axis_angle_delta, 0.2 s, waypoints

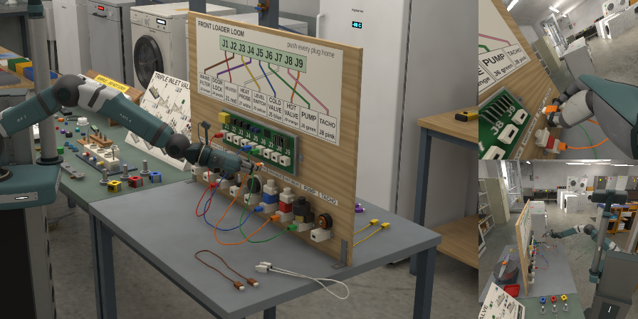R 283 805 261, -34 87 -36, 94 35 -4, 5, tips 16 32 124, 16 59 126, 7 45 63. Base. Camera 2286 464 995, -93 14 -33, 15 99 -1

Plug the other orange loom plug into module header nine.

position: -2.6 5.3 -0.8; rotation: 0.26 0.02 0.96 2.5; gripper: 0.0; thumb: 0.1 1.8 -0.6; index: 0.3 -1.9 -0.7
base: 0.0 0.0 0.0
